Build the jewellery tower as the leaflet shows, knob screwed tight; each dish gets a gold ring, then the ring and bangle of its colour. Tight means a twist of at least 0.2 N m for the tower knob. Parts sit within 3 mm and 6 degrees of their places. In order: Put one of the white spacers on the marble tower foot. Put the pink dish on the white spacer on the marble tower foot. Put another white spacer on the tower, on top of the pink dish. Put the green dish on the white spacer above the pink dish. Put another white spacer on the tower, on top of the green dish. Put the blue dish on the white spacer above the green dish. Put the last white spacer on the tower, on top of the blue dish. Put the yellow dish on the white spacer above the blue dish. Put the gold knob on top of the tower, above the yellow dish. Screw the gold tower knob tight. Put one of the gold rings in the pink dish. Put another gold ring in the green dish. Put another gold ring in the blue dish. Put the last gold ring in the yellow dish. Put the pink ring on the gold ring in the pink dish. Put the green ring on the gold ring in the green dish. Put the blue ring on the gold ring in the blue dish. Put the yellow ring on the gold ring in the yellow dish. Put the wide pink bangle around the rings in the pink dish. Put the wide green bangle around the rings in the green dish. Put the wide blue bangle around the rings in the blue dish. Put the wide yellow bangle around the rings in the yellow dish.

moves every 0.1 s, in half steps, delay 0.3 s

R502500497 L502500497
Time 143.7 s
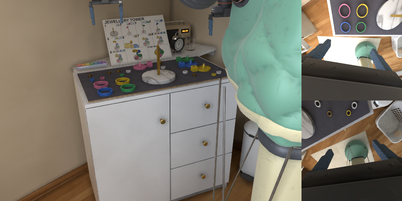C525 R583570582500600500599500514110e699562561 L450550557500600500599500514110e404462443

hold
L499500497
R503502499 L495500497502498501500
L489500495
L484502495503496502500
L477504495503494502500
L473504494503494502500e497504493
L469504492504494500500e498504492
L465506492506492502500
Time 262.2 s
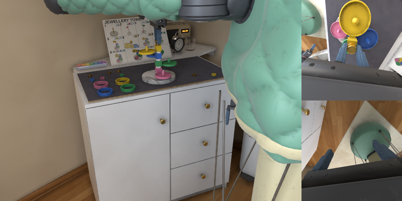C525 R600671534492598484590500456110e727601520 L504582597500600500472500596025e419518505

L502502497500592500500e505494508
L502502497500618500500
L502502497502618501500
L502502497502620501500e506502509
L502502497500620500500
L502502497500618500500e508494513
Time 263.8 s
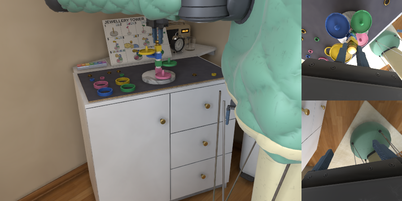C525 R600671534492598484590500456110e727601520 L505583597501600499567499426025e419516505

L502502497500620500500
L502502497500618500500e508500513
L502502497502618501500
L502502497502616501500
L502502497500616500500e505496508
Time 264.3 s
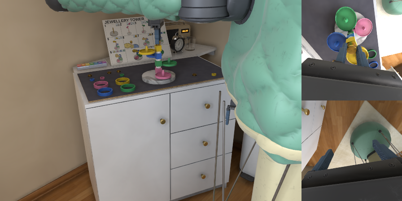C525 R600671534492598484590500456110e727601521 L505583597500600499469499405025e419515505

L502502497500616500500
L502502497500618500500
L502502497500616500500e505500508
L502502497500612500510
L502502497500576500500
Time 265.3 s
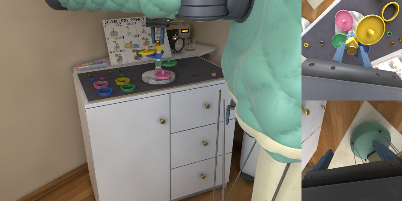C525 R600671534492598484590500456110e727601520 L505583597500600500410500543035e419514505

hold
L503500499500454500500
L503500499500408500500e508502513
L501500498499386502500
L501498498499384502500e508502513
L502500497500382500500
L504500498502382501500e505502508
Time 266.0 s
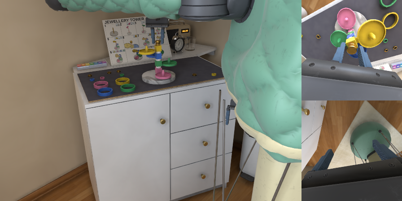C525 R600671534492598484590500456110e727601520 L505583597500600500401500513035e419515505

L502500497500384500500
L503498499500384500500e508500513
L501502498500384500500
L503500499500384500500e505500508
L502500497500384500500
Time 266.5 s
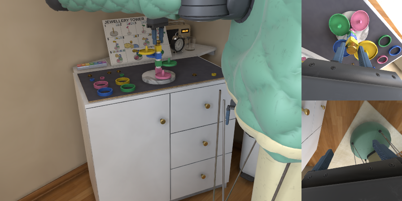C525 R600671534492598484590500456110e727601520 L505583597500600500438500422035e419515505

L504498498500384500500
L502502497500382500500e506506509
L503500499500384500500
L501500498500384500500e506504509
L501502498500384500500
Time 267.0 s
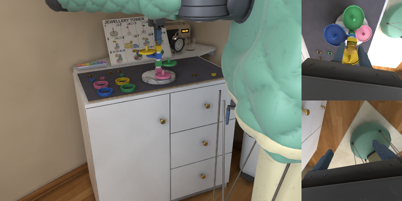C525 R600671534492598484590500456110e727601520 L505583597500600499536499407035e419516505

L501500498500384500500e505500508
L504500498500384500500
L504500498500382500500
L503500499500384500500e506506509
L501502498500384500500
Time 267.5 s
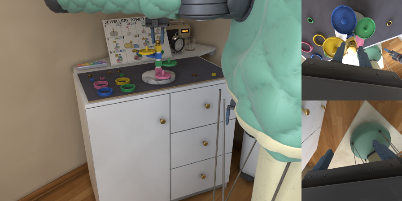C525 R600671534492598484590500456110e727601520 L504583597501600500599499484035e419516505

L501500498500384500500e505498508
L502502497500382500500
L503498499500382500500
L504498498500382500500e505502508
L501500498500392500477
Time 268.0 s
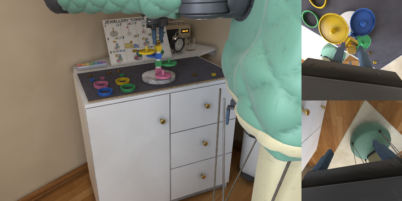C525 R600671534492598484590500456110e727600520 L505583597500600500564500577035e419517505

L501500498500426500500
L502500497500464500500
hold
hold
L501500498502500501500
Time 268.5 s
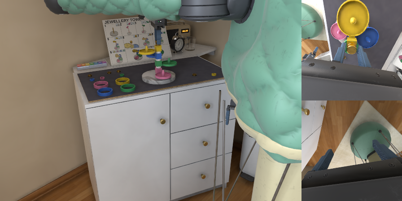C525 R600671534492598484590500456110e727601520 L505583597500600500476500597026e419518505

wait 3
L502500497502538501500
L502500497502574501500e506498509
L502500497500594500500
L504500498500596500500e505496508
L504500498500596500500
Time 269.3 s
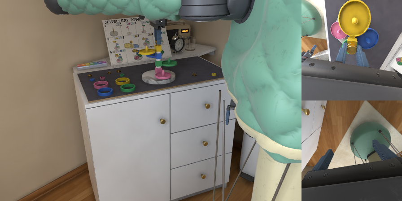C525 R600671534492598484590500456110e727601520 L505583597500600500480500598025e419518505

L504500498500590500500
L502500497500570500500e505500508
L502500497500548500500
L502500497500534500500
L502500497500532500500
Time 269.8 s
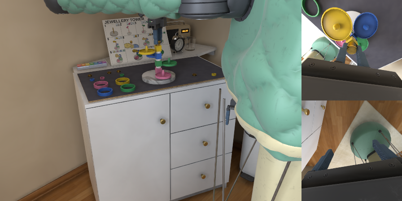C525 R600671534492598484590500456110e727600520 L505583597500600500558500581025e419517505

L504500498500530500500
L504500498500534500500e505498508
L504500498500556500500
L502500497500580500500
Re497502505 L502500497500594500500e506498509
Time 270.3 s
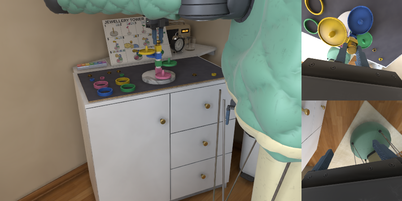C525 R600671534492598484590500456110e727601520 L505583597500600500583500556025e419517505

L502500497500594500500
L504500498500596500500
Re497500505 L504500498500594500500e507498512
L504500498500594500500
L502500497500594500500
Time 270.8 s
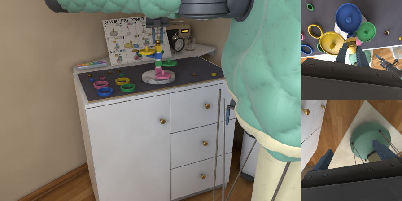C525 R600671534492598484590500456110e727600520 L505583597500600500600500491025e419516505

L502500497500594500500e505498508
L502500497500596500500
L502500497500596500500
L502500497500594500500e508496513
L502500497500596500500
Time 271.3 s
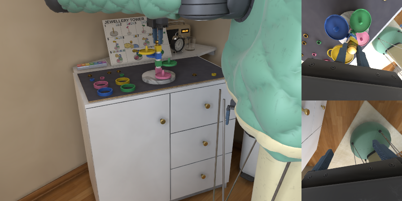C525 R600671534492598484590500456110e727600520 L504583597500600499560499420025e419516505

L502500497500598500500
L502500497500596500500
L502500497500592500500e508496513
L502500497500570500500
L502500497500546500500
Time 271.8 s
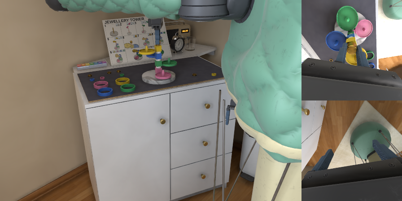C525 R600671534492598484590500456110e727601520 L504583597500600499480499402025e419515505

L502500497500534500500
L502500497500532500500
L502500497500532500500
L502500497500536500500
L502500497500556500500
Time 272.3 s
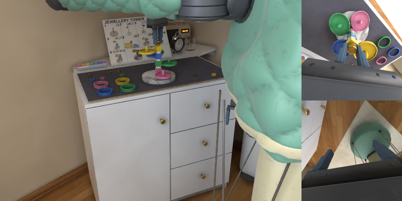C525 R600671534492598484590500456110e727601520 L504583597500600499430499428025e419515505

L502500497500578500500e505496508
L502500497500592500500
L502500497500594500500
L502500497500596500500e505500508
L502500497500590500510
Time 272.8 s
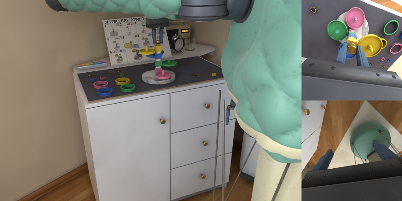C525 R600671534492598484590500456110e727601520 L504583597500600500406500466025e419515505

L502500497500558500500
L501500498500526500500
hold
L503500499500502500500
L504500498500502500500
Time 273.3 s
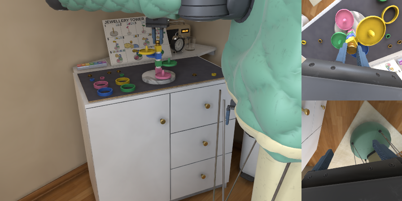C525 R600671534492598484590500456110e727601520 L505583597500600500408500540035e419514505

L503500499500504500500
L501500498
hold
hold
hold
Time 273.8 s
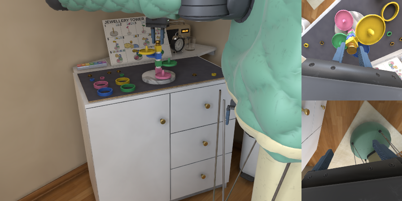C525 R600671534492598484590500456110e727601520 L505583597500600500410500543035e419515505

L504500498502454501500e505500508
L504500498502406501500
L501500498500384500500e508500513
L501500498500382500500
L501498498500384500500
L502500497500384500500e505502508
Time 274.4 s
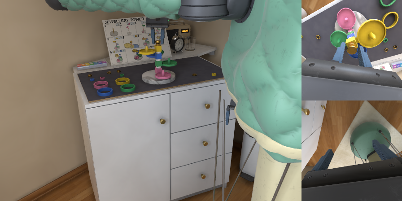C525 R600671534492598484590500456110e727601520 L505583597499600500401499514035e419515505

L502500497500382500500
L504500498500382500500
L503502499500384500500e508506513
L501500498500384500500
L501498498500384500500e506500509
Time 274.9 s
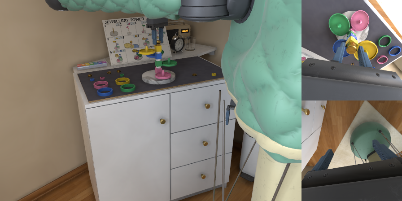C525 R600671534492598484590500456110e727601520 L504583597500600500438500421035e419515505

L502500497500384500500
L504500498500384500500
L504504498500382500500e505504508
L503500499500384500500
L503500499500382500500
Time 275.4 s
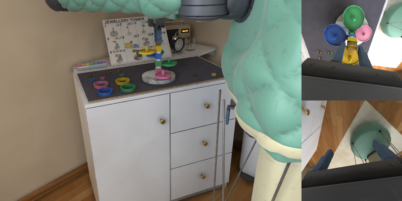C525 R600671534492598484590500456110e727600520 L504583597500600500536500407035e419515505

L501500498500382500500e506506509
L501500498500384500500
L501500498500384500500e505498508
L502502497500384500500
L504498498500384500500
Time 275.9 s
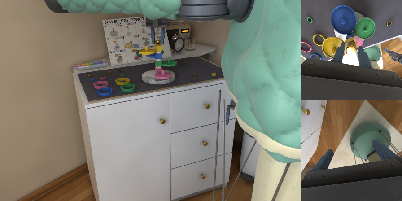C525 R600671534492598484590500456110e727601520 L505583597500600500599499485035e419517505

L504498498500382500500e506508509
L501500498500384500500
L501500498500384500500e505498508
L501502498500382500500
L503500499500392500477
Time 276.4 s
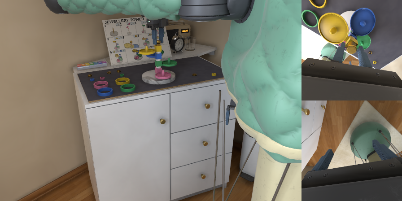C525 R600671534492598484590500456110e727601520 L505583597500600500563500577035e419517505

L502500497500424500500
L502500497502466501500
L501498498502490501500
hold
hold
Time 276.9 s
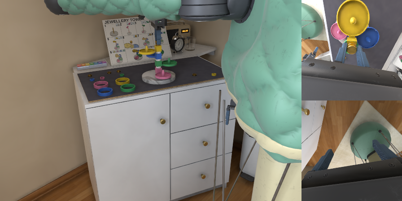C525 R600671534492598484590500456110e727601520 L505583597500600500476500597026e419518505

hold
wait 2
L501498498500538500500e505496508
L501498498500576500500
L501498498500594500500e505496508
L501498498500596500500
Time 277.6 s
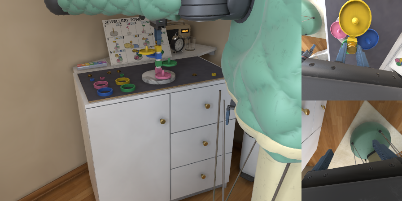C525 R600671534492598484590500456110e727601520 L505583597500600500474500596025e419518505

L501498498500596500500e505496508
L501498498502596501500
L501498498502592501500
L501498498500594500500e505498508
L501498498500594500500
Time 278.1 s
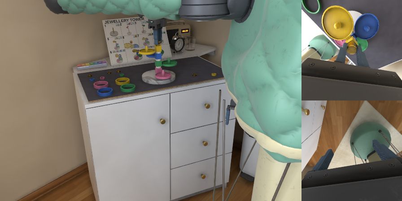C525 R600671534492598484590500456110e727601520 L505583597501600500553500585025e419517505

L503498499500596500500e508496513
L503498499500596500500
L503498499502592501500
L501500498500500500500e506504509
L502500497e506502509
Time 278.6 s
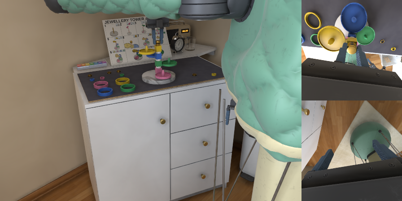C525 R600671534492598484590500456110e727600520 L505583597501600499599500517025e419517505

Le505498508
hold
hold
L502500497500500500500
L502500497502514501500
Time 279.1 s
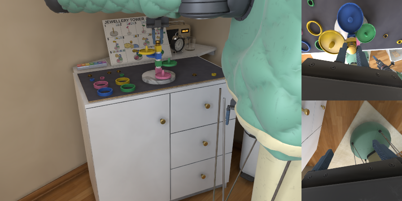C525 R600671534492598484590500456110e727600520 L504583597501600499600500508025e419517505

L502500497502530501500
L502500497502538501500
L502500497500538500500
L503500499500526500500
L503500499
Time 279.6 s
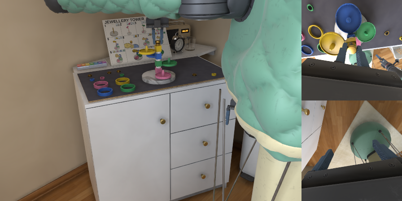C525 R600671534492598484590500456110e727600520 L505583597500600500600500495026e419517505

hold
hold
hold
L503500499500514500500
L503500499499524502500
hold
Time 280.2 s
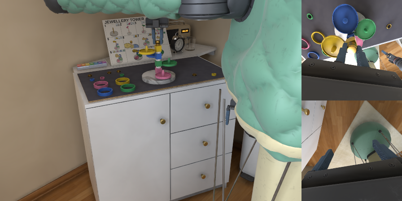C525 R600671534492598484590500456110e727600520 L504583597500600500598500481025e419517505

L504500498502508501500
hold
hold
L502500497500514500500
L502500497500524500500
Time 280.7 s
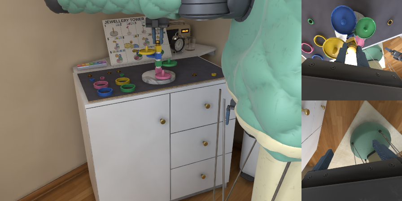C525 R600671534492598484590500456110e727600520 L504583597500600500596500471026e419517505

L503500499500520500500
L503500499e508494513
hold
hold
L503500499500500500514
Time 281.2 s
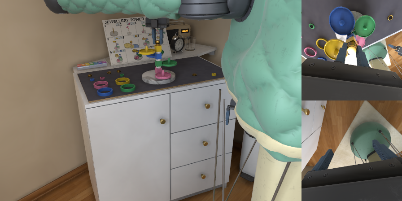C525 R600671534492598484590500456110e727600520 L504583597500600500592500461026e419517505

hold
hold
hold
L502500497
hold
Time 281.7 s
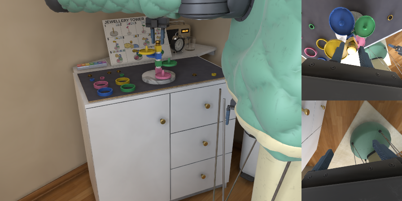C525 R600671534492598484590500456110e727600520 L505583598500600500592500461039e419516505

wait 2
L506496506
L512494515
L525492528503496499500
L542498539503488499500
L560514539506476499500
L578534534508466498500
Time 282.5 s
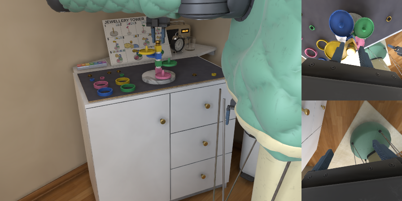C525 R600671534492598484590500456110e727600520 L506582600500600500592500461039e420516506

L589554522513456499500e550530559
R501500498 L593568510516450498500e549536553
L594576501518448498500e552540553
L589580498520452499500
L587584494522458502500
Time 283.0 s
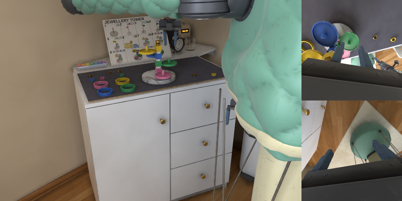C525 R600671534492598484590500456110e727600520 L523590608500600507599501488039e429520519

L582584491526464505500
L573578490523470505500
L559566490520476506500
L541546491514484504500e542530527
L526528493509492501500
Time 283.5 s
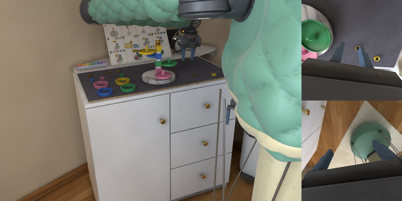C525 R600671534492598484590500456110e727600520 L546611608493597525596501526039e442532530

L512512496
hold
hold
hold
hold
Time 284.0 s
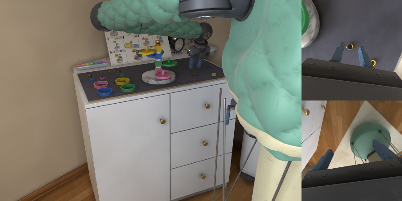C525 R600671534492598484590500456110e727600520 L554620607488594532593500536039e450540535

L497500498
hold
L497502498
hold
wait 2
L499508497
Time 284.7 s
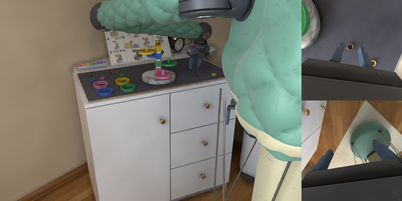C525 R600671534492598484590500456110e727600520 L553619607488594532593500536039e450540535

L499518497
L499534497
L500544500
L500540500
L499528497500500500479e511512505
L499514497e508502505
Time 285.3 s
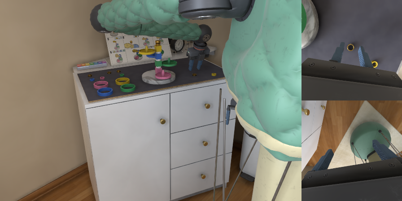C525 R600671534492598484590500456110e727600520 L553623607488594532593500536039e450542535

hold
hold
hold
hold
L498502499502500501496
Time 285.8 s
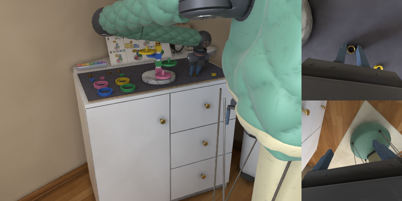C525 R600671534492598484590500456110e727600520 L553629607488594532593500536022e451544535

hold
L499500497500500500500
hold
hold
L499492497
L496480495
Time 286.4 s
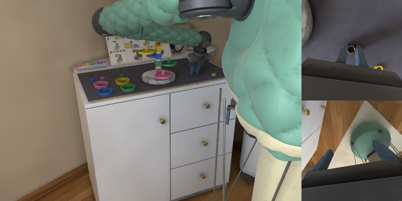C525 R600671534492598484590500456110e727600520 L553630607488594532593500536022e451544535

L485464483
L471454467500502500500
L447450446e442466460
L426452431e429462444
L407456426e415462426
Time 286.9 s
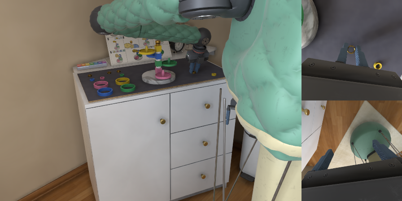C525 R600671534492598484590500456110e727600520 L551624605488594532593500536022e450543534

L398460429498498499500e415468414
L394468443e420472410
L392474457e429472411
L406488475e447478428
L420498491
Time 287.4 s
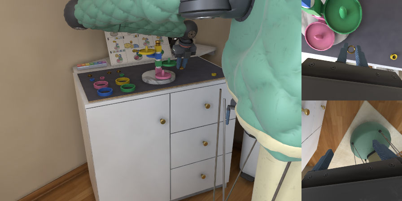C525 R600671534492598484590500456110e727600520 L530612588488594532593500536022e430534517

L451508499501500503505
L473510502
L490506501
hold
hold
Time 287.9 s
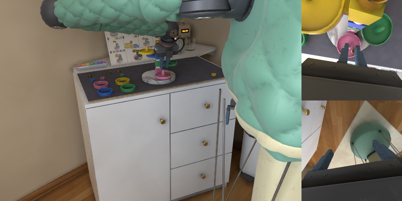C525 R600671534492598484590500456110e727600520 L511611584488594532593500536017e416529499

L505500496500486500510
L508500495498468499500
L513500494498446499500
L519500493498428499500e534518551
L520502491498418499500e539522554
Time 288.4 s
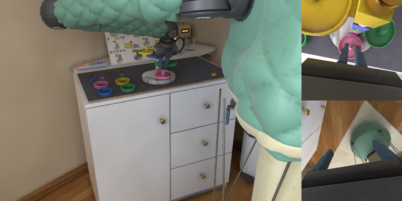C525 R600671534492598485590500456110e727600520 L510611584486594531591500541026e416530498

L520502491499414497500e538526548
L515512491498422496500e534530539
L514520493498432496500e530530531
L506526494499454497500
L502524497499472497500
